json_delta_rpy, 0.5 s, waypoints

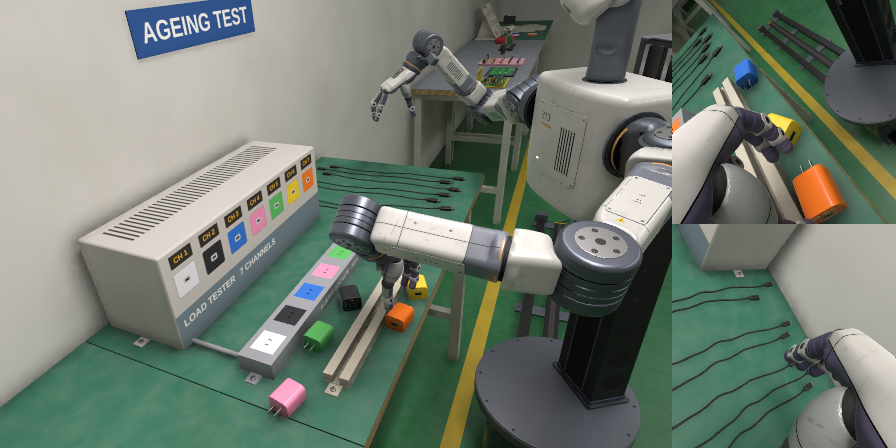R 356 -484 211, 0 0 -100, 100 0 0, 96, tips 15 -12 123, 21 106 124, 4 106 125, -13 107 122, -28 104 102. L 538 198 77, 0 0 -100, 70 71 0, 60, tips 15 -9 125, 24 -84 125, 6 -84 125, -10 -40 66, -21 -39 60. Base. Camera 725 856 608, -10 -87 -49, -99 16 -7

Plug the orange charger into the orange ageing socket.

{"right": {"position": {"x": 0.1, "y": -0.1, "z": -0.2}}, "left": {"position": {"x": -0.6, "y": 2.7, "z": -40.3}, "rotation": {"roll": 0.0, "pitch": 0.0, "yaw": 0.7}, "thumb": {"thumb_x": 0.1, "thumb_y": 0.3, "thumb_z": 0.0}, "index": {"index_x": 0.0, "index_y": -0.2, "index_z": 0.0}, "middle": {"middle_x": 0.0, "middle_y": -0.2, "middle_z": 0.0}, "ring": {"ring_x": -0.1, "ring_y": -0.5, "ring_z": 0.3}, "little": {"little_x": -0.4, "little_y": 0.0, "little_z": -0.2}}, "base": {"forward": 0.0, "left": -0.1, "turn_left": 0.0}}
